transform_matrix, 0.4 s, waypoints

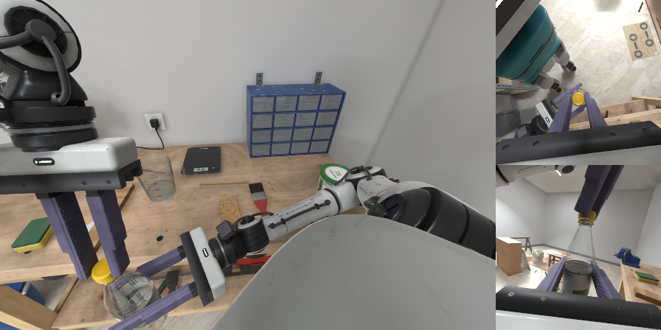R 358 -21 141, 35 94 0, 94 -35 0, 57. L 352 -42 255, -21 22 -95, 74 67 -1, 30. Camera 125 -68 510, 51 -63 -59, -78 -63 0
right matrix: -0.002 0.936 0.351 0.358 0.004 -0.351 0.936 -0.021 1.000 0.003 -0.003 0.141; gripper: 0.057
left matrix: -0.640 0.739 -0.211 0.352 0.704 0.674 0.223 -0.042 0.307 -0.006 -0.952 0.255; gripper: 0.030

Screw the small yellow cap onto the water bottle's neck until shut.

right matrix: -0.007 0.938 0.346 0.358 -0.004 -0.346 0.938 -0.021 1.000 0.005 0.006 0.141; gripper: 0.053
left matrix: -0.635 0.744 -0.210 0.353 0.707 0.669 0.231 -0.041 0.312 -0.001 -0.950 0.255; gripper: 0.070
